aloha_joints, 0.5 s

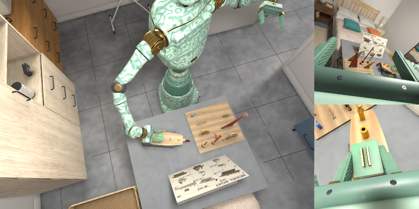R joints -1 70 -30 65 -44 57 -124, 371 -514 131, 55 56 -63, 71 -71 -1, 47. L joints -1 53 39 132 -94 68 -20, 387 305 570, 70 -70 -13, -66 -70 27, 110. Torso joints 479. Base. Camera 627 -636 1414, -33 19 -93, 64 76 -7
[-0.018, 0.930, 0.673, 2.307, -1.646, 1.193, -0.352, 1.00, -0.021, 1.227, -0.518, 1.132, -0.765, 1.001, -2.172, 0.43, 0.479, 0.000, 0.000, 0.000]

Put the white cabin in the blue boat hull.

[-0.019, 0.929, 0.674, 2.308, -1.646, 1.193, -0.353, 1.00, 0.014, 1.207, -0.533, 1.093, -0.790, 1.022, -2.179, 0.34, 0.479, 0.000, 0.000, 0.000]
